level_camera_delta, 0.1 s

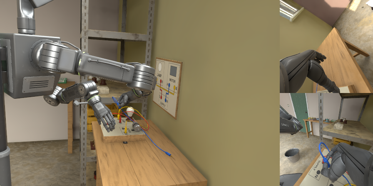R -99 327 1117, -56 80 -21, -35 0 94, 1, tips 14 29 90, 15 48 92, 6 38 52, -8 37 46, -18 35 43. L -144 383 960, 27 94 20, -59 0 81, 81, tips 13 10 103, 18 -89 104, 3 -90 105, -11 -90 102, -24 -88 86. Base. Camera 492, 1 21 98, 100 -7 0

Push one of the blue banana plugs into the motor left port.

R496501500500501500499t502508496i502491495m500499501r500500500l500500501 L500500500 B500500500
